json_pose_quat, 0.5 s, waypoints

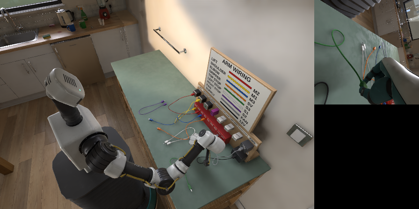R 511 -286 95, 41 17 -90, -44 90 -3, 2, tips 17 35 124, 16 57 125, 7 45 62, -11 43 56, -22 42 50. Base. Camera 27 -596 1039, 40 57 -72, 78 -62 -6
{"arm": {"position": [0.511, -0.286, 0.095], "rotation": [0.223, -0.224, 0.948, 0.038], "gripper": 0.002, "thumb": [0.017, 0.035, 0.124], "index": [0.016, 0.057, 0.125], "middle": [0.007, 0.045, 0.062], "ring": [-0.011, 0.043, 0.056], "little": [-0.022, 0.042, 0.050]}, "base": [0.000, 0.000, 0.000]}

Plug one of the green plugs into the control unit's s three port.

{"arm": {"position": [0.556, -0.278, 0.026], "rotation": [0.289, -0.284, 0.909, 0.094], "gripper": 0.000, "thumb": [0.019, 0.060, 0.114], "index": [0.020, 0.033, 0.114], "little": [-0.022, 0.042, 0.051]}}
